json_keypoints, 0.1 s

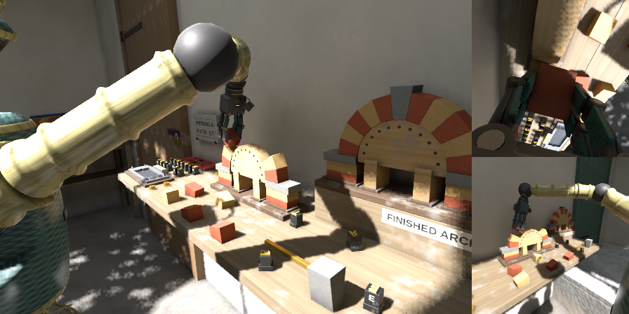R 758 79 1080, -5 27 -96, -99 -14 1, 48. Camera 297 -892 1246, 43 87 -23, 89 -46 -7
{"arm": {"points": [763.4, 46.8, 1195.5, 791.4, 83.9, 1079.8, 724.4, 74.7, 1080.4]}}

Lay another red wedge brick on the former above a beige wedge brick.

{"arm": {"points": [779.5, 56.2, 1184.1, 802.7, 92.8, 1068.8, 747.5, 85.5, 1068.8]}}
